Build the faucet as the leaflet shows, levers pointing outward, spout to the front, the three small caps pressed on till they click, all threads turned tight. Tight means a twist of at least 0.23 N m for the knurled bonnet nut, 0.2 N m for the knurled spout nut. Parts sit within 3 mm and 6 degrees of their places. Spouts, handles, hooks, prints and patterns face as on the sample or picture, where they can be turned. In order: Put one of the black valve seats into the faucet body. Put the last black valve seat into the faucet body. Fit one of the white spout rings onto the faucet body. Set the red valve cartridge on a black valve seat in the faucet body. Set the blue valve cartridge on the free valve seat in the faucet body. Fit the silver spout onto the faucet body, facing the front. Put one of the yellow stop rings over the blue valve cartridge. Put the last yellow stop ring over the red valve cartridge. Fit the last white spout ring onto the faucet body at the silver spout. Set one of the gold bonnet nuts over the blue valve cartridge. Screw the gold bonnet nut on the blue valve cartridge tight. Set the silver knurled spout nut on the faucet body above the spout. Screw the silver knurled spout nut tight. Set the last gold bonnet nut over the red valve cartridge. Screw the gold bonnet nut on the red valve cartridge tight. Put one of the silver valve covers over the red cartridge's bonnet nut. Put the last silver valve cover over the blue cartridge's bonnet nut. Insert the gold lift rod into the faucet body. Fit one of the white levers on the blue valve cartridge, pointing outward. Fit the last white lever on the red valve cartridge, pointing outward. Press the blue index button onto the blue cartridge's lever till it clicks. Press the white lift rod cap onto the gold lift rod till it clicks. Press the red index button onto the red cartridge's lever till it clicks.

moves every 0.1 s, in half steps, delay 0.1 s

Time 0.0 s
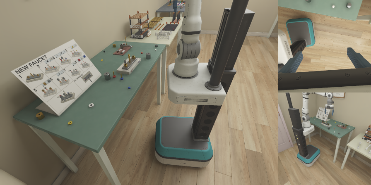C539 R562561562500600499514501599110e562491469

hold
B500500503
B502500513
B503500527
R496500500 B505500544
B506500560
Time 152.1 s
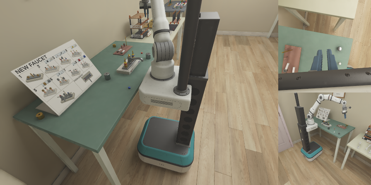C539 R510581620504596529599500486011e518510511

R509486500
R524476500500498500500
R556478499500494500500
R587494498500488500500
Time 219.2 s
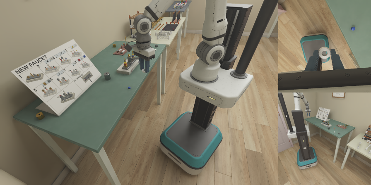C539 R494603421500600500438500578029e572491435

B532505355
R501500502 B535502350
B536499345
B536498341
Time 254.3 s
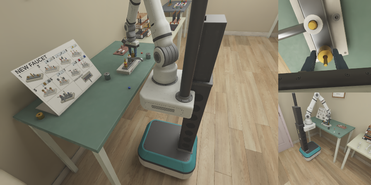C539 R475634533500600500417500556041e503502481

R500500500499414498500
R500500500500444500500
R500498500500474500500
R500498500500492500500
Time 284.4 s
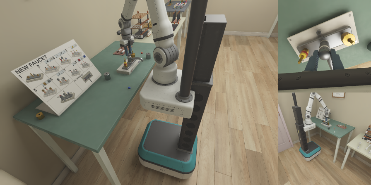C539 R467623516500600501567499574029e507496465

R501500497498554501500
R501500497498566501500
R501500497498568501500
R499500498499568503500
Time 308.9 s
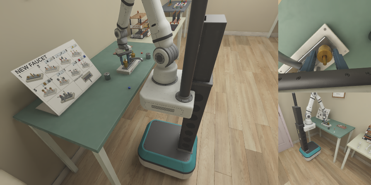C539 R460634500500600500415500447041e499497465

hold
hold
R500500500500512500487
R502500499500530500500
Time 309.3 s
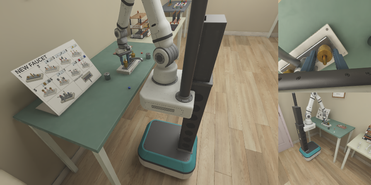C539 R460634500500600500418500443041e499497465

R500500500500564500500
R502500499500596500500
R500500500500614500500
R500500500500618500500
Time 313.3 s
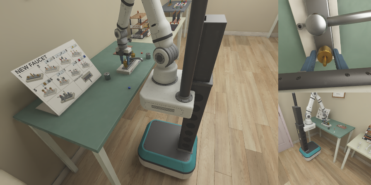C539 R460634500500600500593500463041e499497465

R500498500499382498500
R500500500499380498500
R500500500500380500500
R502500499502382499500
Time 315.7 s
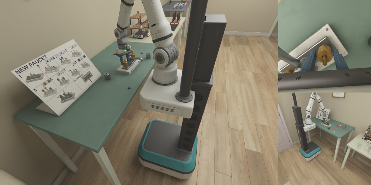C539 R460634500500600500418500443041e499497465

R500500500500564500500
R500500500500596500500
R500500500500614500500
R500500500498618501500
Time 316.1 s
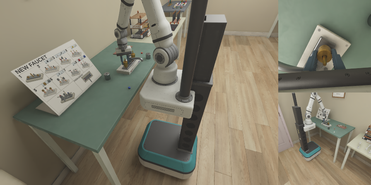C539 R460634500500600500402500481033e499497465

R500500500499620503500
R500500500501620502500
R500500500501618502500
R498500501499618503500
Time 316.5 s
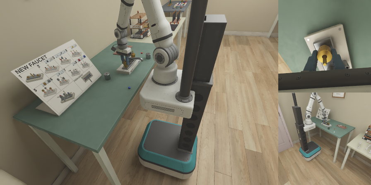C539 R461634500501600500427501568033e499497465

R498500501499618503500
R498500501501618502500
R498500501501618502500
R498500501501620502500
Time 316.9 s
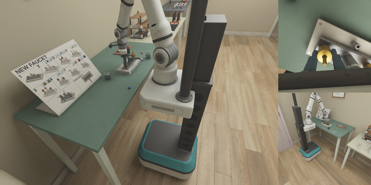C539 R461634500501600500491500600033e499497465

R496500502501620502500
R497500503501618502500
R497500503501618502500
R497500503501618502500
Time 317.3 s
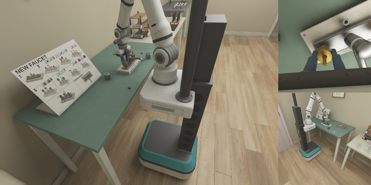C539 R461634500501600499568500573033e499497465

R499500503501618502500
R500500504501618502500
R500500504501620502500
R500500504501620502500
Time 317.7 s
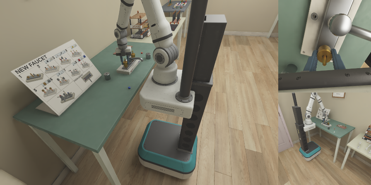C539 R461634499501600499599499489033e499497465

R500500504501618502500
R500500504501618502500
R502500504501618502500
R502500504501620502500
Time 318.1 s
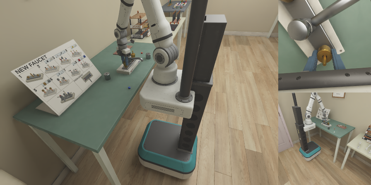C539 R460634500500600499558499418033e499497465

R502500504501620502500
R502500504501616502500
R501500502501602502500
R503500501503582501510
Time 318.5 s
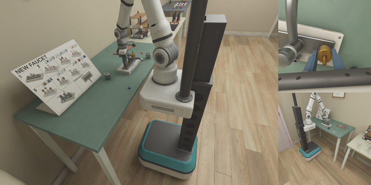C539 R460634500500600499489499401033e499497465

R503500501502546499508
R501500502500506500500
R500500500500452500500
R500500500500408500500
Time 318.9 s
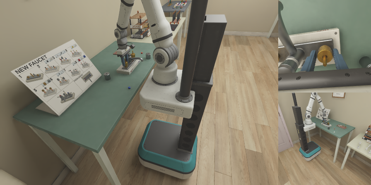C539 R461634500500600500455500411041e499497465

R500500500502386499500
R500500500502382499500
R500500500500382500500
R500500500500382500500
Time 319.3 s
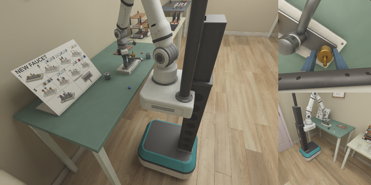C539 R460634500500600500535500406041e499497465

R500500500500382500500
R500500500500380500500
R500498500500382500500
R500498500502382499500
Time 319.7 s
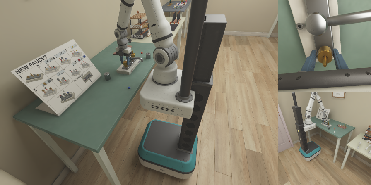C539 R460634500500600500593500463041e499497465

R500500500502382499500
R500500500501382497500
R500500500499382498500
R500500500500380500500
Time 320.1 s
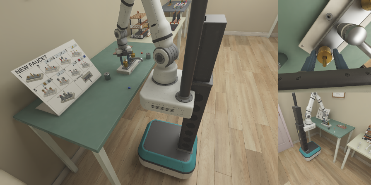C539 R460634500500600500590500544041e499497465

R502500499500382500500
R502500499502382499500
R500500500502382499500
R500500500502382499500
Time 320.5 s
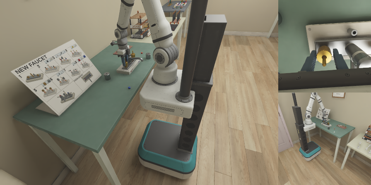C539 R461634500500600500537500593041e499497465

R500500500499382498500
R500500500499380498500
R500500500500382500500
R500498500502382499500
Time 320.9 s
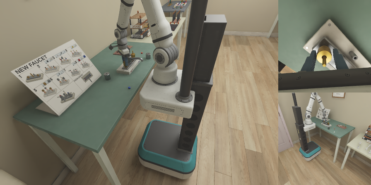C539 R460635500500600500446501584041e499498465

R500498500502382499500
R500500500500386500500
R500500500500408500500
R500500500500434500500
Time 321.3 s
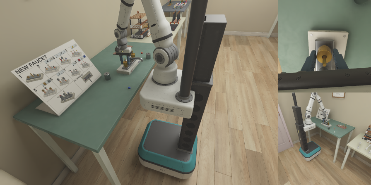C539 R460634500500600500402500520041e499497465

R500500500500466500500
R500500500500488500500
hold
hold
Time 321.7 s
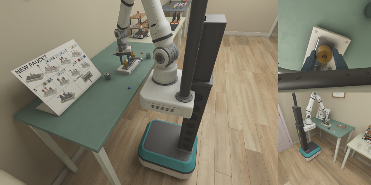C539 R460634500500600500400500497041e499497465

R500500500500512500486
R500500500500530500500
R500500500500564500500
R500500500501596502500
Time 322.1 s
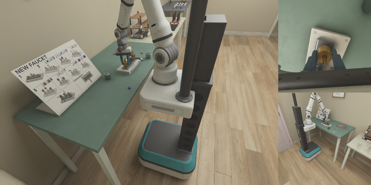C539 R461634500500600500401500512033e499497465

R500500500501614502500
R500500500501618502500
R500500500500500500500
R500500500500456500504
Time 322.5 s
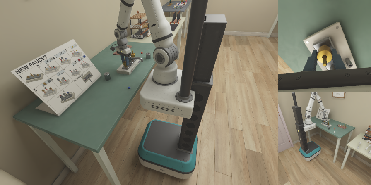C539 R461634500501600500433501574034e499497465

hold
R500500500500494500504
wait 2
R500500500500498500500
R500500500500506500500
R500500500500510500500
hold
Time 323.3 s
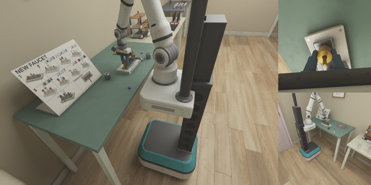C539 R461634500501600500418501558033e499497465

hold
R500500500500508500512
hold
hold
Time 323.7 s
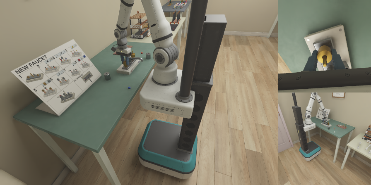C539 R461634500501600500419501559033e498497465

hold
hold
hold
R500484500501502502500
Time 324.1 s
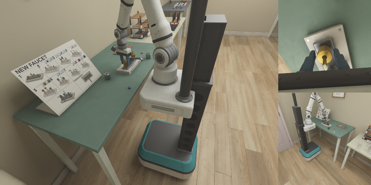C539 R461635500501600500421501561045e498498465

R500468500
R502448499501500502500
R498438496500500500500
R481440487500508500500
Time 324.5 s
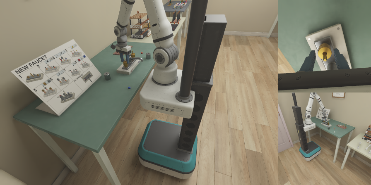C539 R461629500500600500421500561045e503495461

R460454474500518500508
R435474459500530500500
R420490450498538501517
R414506445498546501500
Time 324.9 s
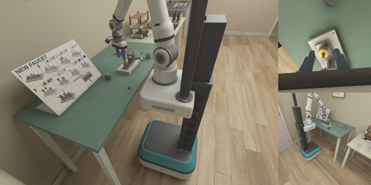C539 R455619496500600501427499568047e506493455

R414518447498548501504
R417532448498548501500
R423542451499546503500
R435552459499538503500
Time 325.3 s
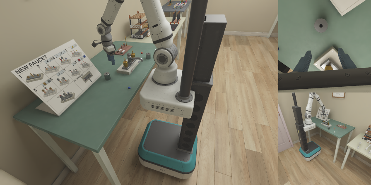C539 R438621485500600500452500588065e495496455

R454558470498528501500
R473550484498516501500
R489536494
R499518498
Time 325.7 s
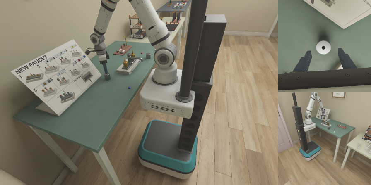C539 R426632478500600500474500597065e482502456

hold
hold
hold
R502510499500500500491
R503522497
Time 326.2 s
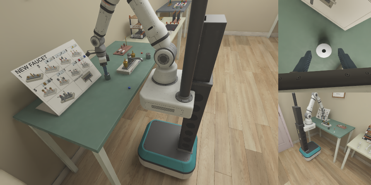C539 R426635477500600500475500597065e480503457

R501534497
R500538500
R500534500
R500524500500498500481
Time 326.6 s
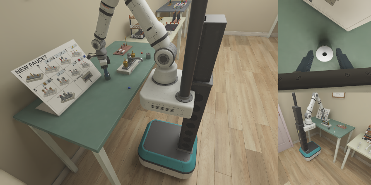C539 R426640477500600500476500597056e476506458

R500514500
hold
hold
hold
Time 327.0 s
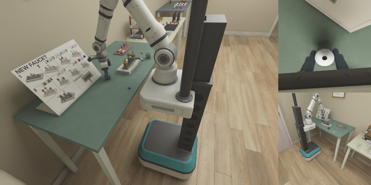C539 R426645477500600500475500597042e474507459

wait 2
R501486502500502500500
R503466503500506500500
R513436509501514502500
R526414514501522502500
R543406527500532500500
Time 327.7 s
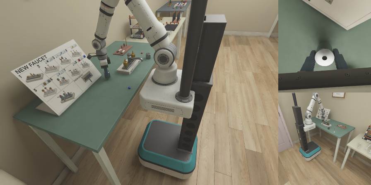C539 R427639478500600500479500598042e479504458

R558412535499540498500
R568424544499546498500
R574432548500546500500
R580444551500544500500
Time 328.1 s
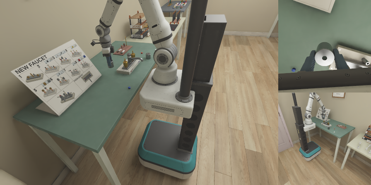C539 R437621484500600500506500600042e497496454

R585456556502542499500
R584476554501536497500
R574494548499526498500
R550514532500514500500
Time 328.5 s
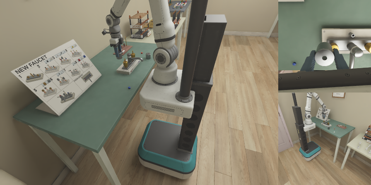C539 R454612495499600500534500594042e511492452

R523524518
R507518506
R503508501
hold
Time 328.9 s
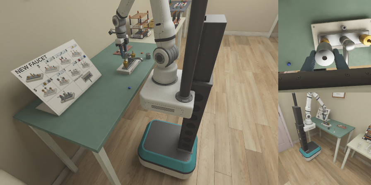C539 R461615500499600500540500592042e512492453

hold
R498512501
R498524501
R498532501
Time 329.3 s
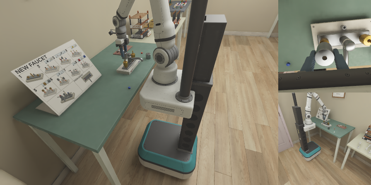C539 R461615500499600500540500592042e511492454

R499530498
R501524497
R500520500
R500524500
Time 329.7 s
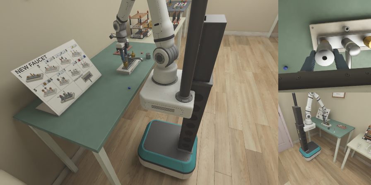C539 R461623500499600500540500592042e507494457

R500530500
R500538500
R500540500
R500534500
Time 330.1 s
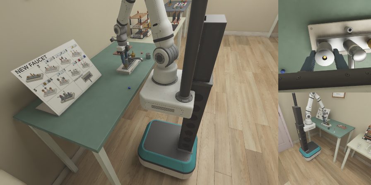C539 R461629500499600500540500592042e503495461

R500522500
R500510500
hold
hold
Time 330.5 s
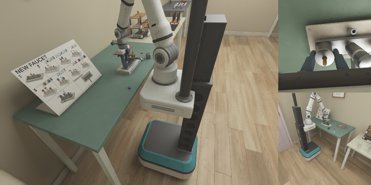C539 R461634500500600500540500592042e499497465

R500502500500500500512
R500500500
R500498500
hold
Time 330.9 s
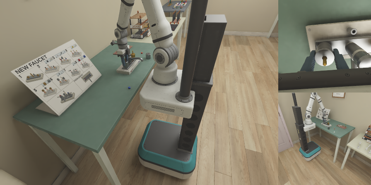C539 R460634500500600500540500592047e499497465

hold
hold
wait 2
R502484499
R502464499
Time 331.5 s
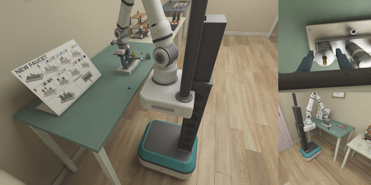C539 R460634500500600500540500592054e499497464

R503434501
R507416506
R521410521
R540416539499500498503
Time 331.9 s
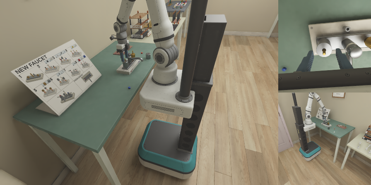C539 R461622500499600500540500592054e507493457

R558440560
R570464572499500498506
R575490578
R577506579502500499503
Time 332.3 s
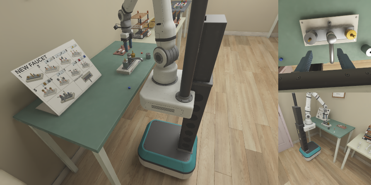C539 R470610509500600500540500592060e516491453

R577522579
R576530580
R574540576
R571548575
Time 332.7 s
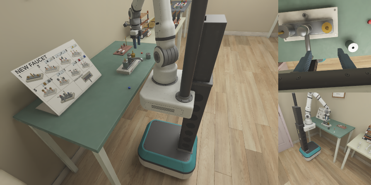C539 R487612527499600500540501592063e517493461

R570556572
R564564568
R554570557
R541570543501500497500
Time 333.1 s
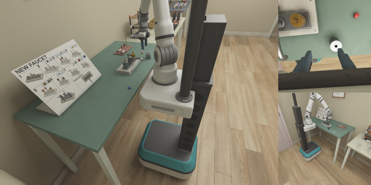C539 R501622542499600500540501592063e518498477

R525560526
R510544513
R502522504
hold
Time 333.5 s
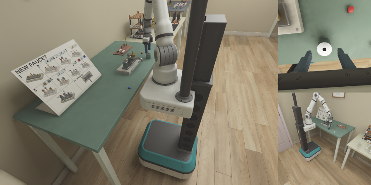C539 R507634548500600500540500592063e518503489

hold
R499510498500500500493
R499524498
R499536498
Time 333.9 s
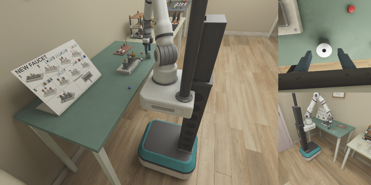C539 R507636548500600500540500592063e517504490

R500538500
R500534500
R500526500500500500481
R500514500
